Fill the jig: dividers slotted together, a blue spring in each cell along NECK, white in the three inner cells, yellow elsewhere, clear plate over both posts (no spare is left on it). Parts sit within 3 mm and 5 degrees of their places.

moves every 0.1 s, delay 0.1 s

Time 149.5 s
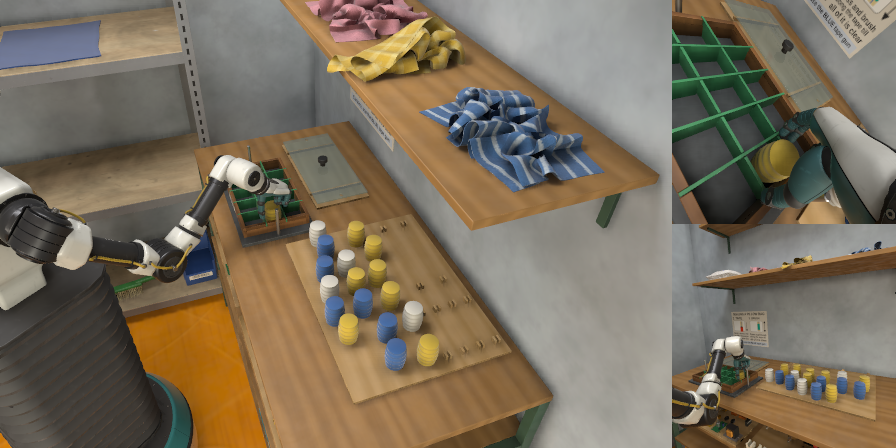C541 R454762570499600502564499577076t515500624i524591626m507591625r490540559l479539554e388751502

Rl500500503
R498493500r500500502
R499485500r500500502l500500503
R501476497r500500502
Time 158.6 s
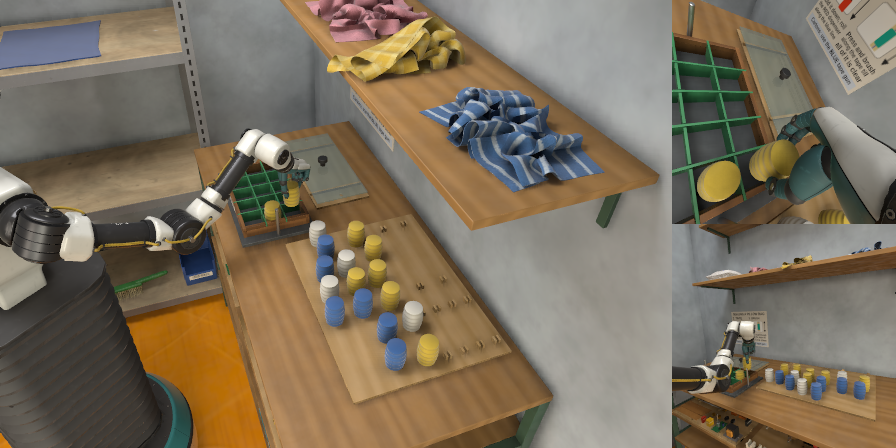C541 R468747576500600500541500591045t514516624i524576625m506574625r490542556l478541551e402731509

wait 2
Rt502516498r500501499
hold
R500498499
R501498499
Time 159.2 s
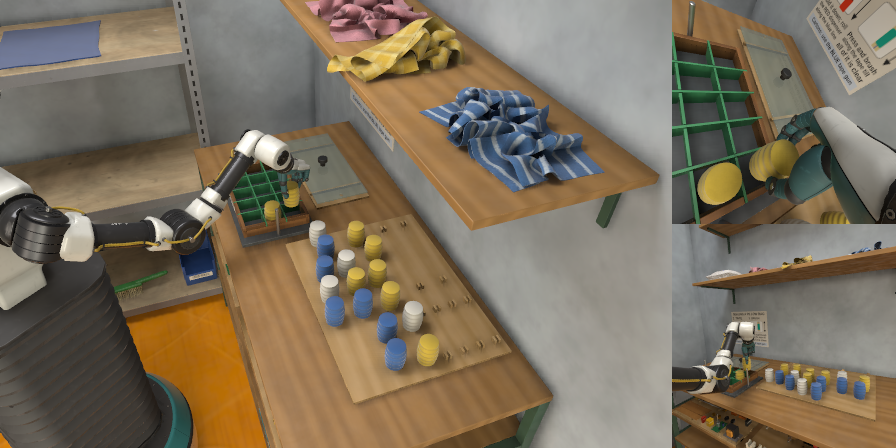C541 R467747576500600500541500591044t515516625i524576625m506574625r490543556l478541551e402731509

hold
hold
hold
R497502499500500499500
R497507499500500498500
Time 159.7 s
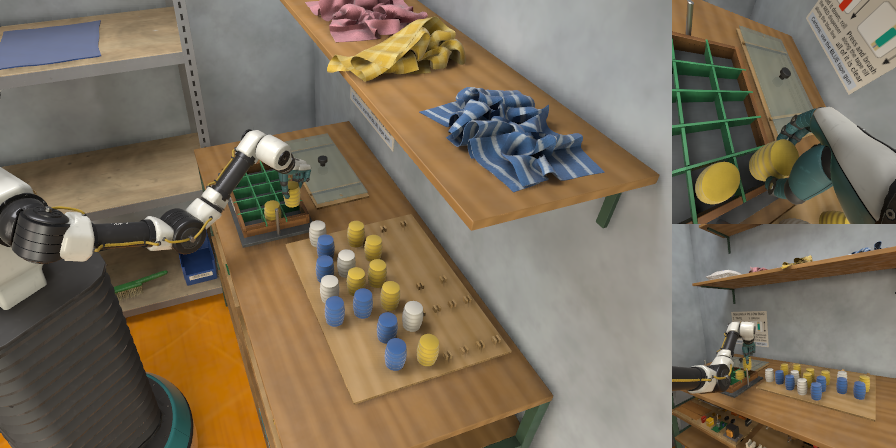C541 R468747576500600500541500591044t515516625i524576625m506574625r490543556l478541551e402731509

R497513499500500498500
R498517500
R498520500
R499519500
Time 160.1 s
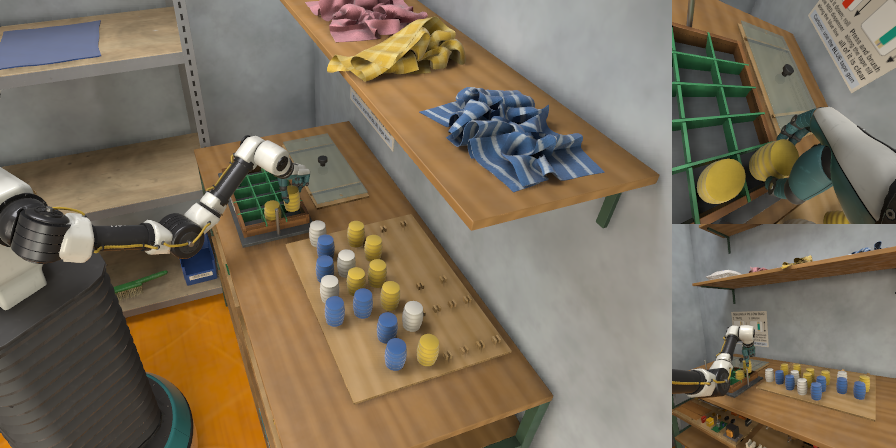C541 R468752576502600500541499591044t515516625i524576625m506574625r490543556l478541551e401734507

R499517499
R499512499
R498508499
R498505500
